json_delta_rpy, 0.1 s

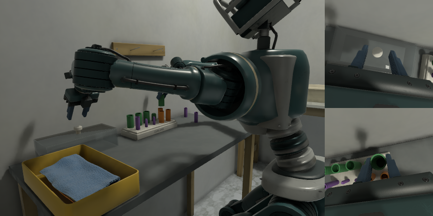R 595 -110 169, 57 0 -82, 2 -100 2, 33. L 581 376 157, 57 1 -82, 1 -100 0, 50. Base. Camera -237 741 345, 68 -70 -20, -72 -69 -2

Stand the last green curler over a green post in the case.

{"right": {"position": {"x": 1.7, "y": 9.0, "z": -0.1}, "grip": 0.25}}
